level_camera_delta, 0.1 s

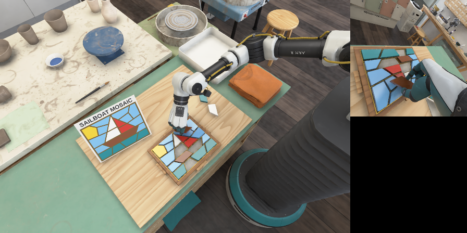R 18 847 411, -1 100 -3, -15 -3 -99, 15, tips 15 24 124, 16 63 126, 7 45 63, -10 42 56, -22 42 51. Base. Camera 924, -1 87 49, 100 1 0

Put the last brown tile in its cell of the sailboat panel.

R532502466500456499486t501516496i502484495m500500500r500500500l501499501 B500500500
